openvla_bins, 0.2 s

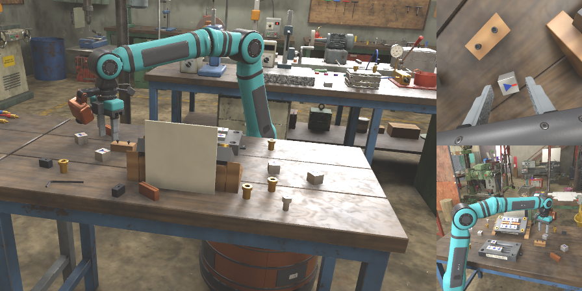R -355 -36 1247, -5 93 37, 80 26 -54, 52. Base. Camera 524, 5 -93 -36

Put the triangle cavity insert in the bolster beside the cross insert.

122 138 127 129 123 126 121 128 128 128
